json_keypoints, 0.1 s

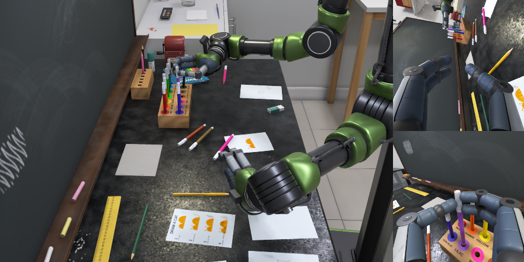R 570 -154 167, 74 67 -6, 67 -74 0, 4, tips 0 -10 129, 12 10 130, -12 11 130. L 377 262 143, 46 -87 -15, -14 10 -99, 22, tips 0 20 146, 12 -19 147, -12 -18 146. Base. Camera 326 1044 734, 13 -83 -54, -99 -14 -2
{"right": {"points": [480.8, -234.7, 173.8, 561.6, -145.5, 167.2, 577.7, -163.2, 167.1], "thumb": [0.0, -10.4, 129.5], "index": [11.5, 10.2, 130.1], "middle": [-11.5, 10.9, 130.0]}, "left": {"points": [321.3, 366.7, 161.2, 374.0, 264.0, 122.4, 379.7, 259.8, 163.7], "thumb": [0.0, 20.1, 145.5], "index": [11.5, -19.1, 146.9], "middle": [-11.5, -18.5, 146.3]}, "base": [0.0, 0.0, 0.000]}

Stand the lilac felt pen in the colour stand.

{"right": {"points": [481.8, -233.3, 169.2, 563.9, -145.4, 162.5, 577.3, -160.2, 162.5], "thumb": [0.0, -7.7, 128.2], "index": [11.5, 8.0, 129.1], "middle": [-11.5, 8.7, 129.1]}, "left": {"points": [321.1, 366.7, 161.3, 373.9, 264.0, 122.6, 379.5, 259.8, 163.7], "thumb": [0.0, 19.4, 145.6], "index": [11.5, -18.9, 147.0], "middle": [-11.5, -18.6, 146.3]}}
